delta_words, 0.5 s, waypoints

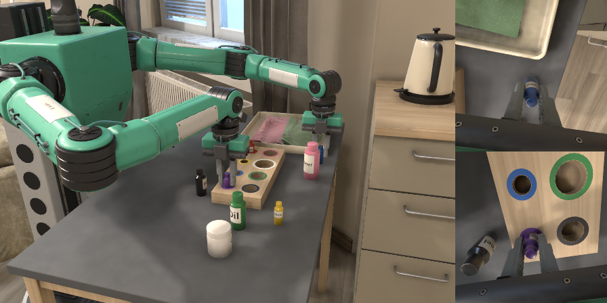R -18 503 949, 0 100 -1, 95 -1 -30, 20. L 260 517 1134, -1 100 0, 95 0 -30, 20. Base. Camera 1355, -1 41 91, 100 4 0

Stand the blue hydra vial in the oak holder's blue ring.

R up 2 open 13 L right 0 tipaway 0 close 4 B500500500
